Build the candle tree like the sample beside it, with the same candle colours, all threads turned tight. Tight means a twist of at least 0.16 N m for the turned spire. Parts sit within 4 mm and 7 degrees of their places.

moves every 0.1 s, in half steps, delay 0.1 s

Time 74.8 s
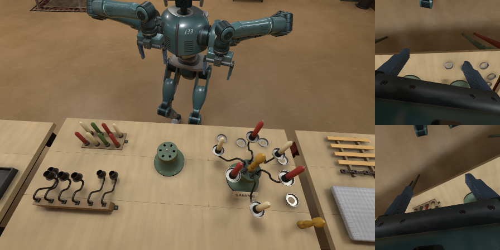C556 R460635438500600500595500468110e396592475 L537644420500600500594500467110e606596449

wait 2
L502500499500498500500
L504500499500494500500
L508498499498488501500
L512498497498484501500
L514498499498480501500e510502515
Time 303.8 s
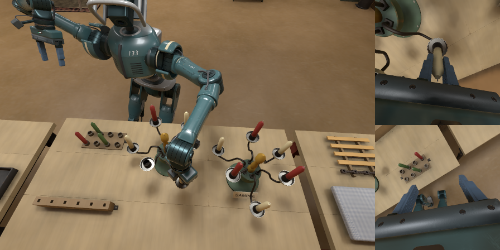C556 R358620409484590461408500538086e314591480 L495666301501600500566500425028e523612370

hold
L498494501
L500476500
L500454500
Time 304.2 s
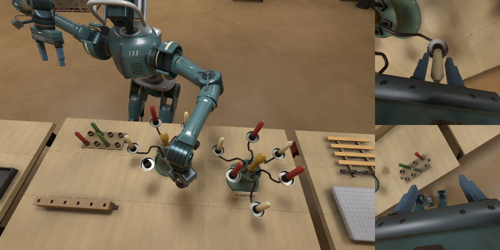C556 R358619409484590461408500538086e314591480 L495666301500600500566500425034e523612370

L498428501
L494414502501502502508
L471416514501506502500
L442428527500514500500
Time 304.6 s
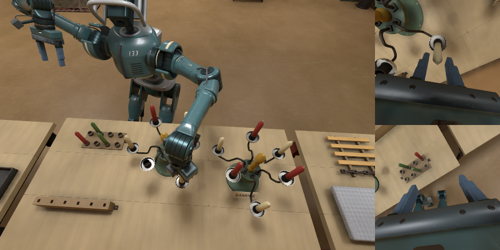C556 R358619409484590461408500538086e314591480 L494652301500600500566500425035e520607370

L410450540499520498500
L391472550500524500500
L382488556500528500500e474476500
L380498556500530500500e466476496
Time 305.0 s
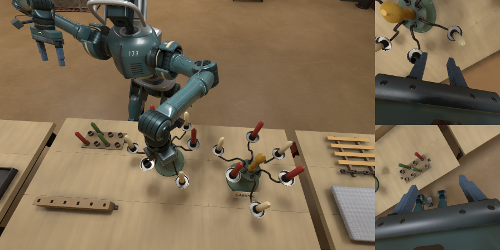C556 R358619409484590461408500538086e314591480 L477640309500600500555500417042e516601371

L380504554501528502500
L380510554501528502500
L381516554501528502500
L380518556501528502500
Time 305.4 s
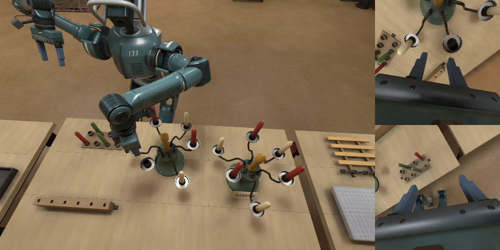C556 R358619409484590461408500538086e314591480 L448641323500600500533499406042e505597369

L380520556500528500500
L382524556500528500500
L384528555501526502500e419496491
L383530553501526502500e412498496
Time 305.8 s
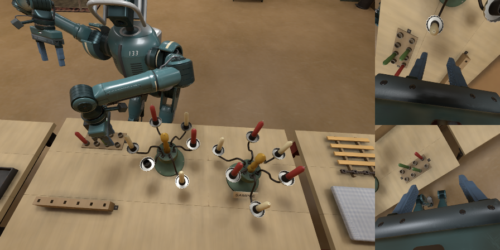C556 R358619409484590461408500538086e314591480 L426645333501600500516500401042e493596366

L385532552500526500500
L384536555500528500500
L388542553501528502500
L390546553501526502500
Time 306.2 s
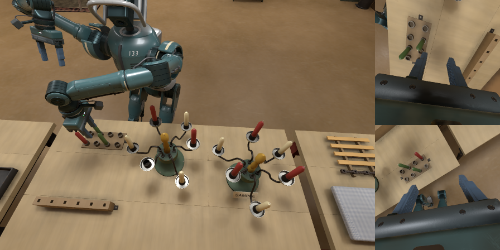C556 R358619409484590461408500538086e314591480 L398654347501600500493500400042e468598366

L391552550501524502500
L394558549498524501500
L411562542498522501500
L432564534498516501500
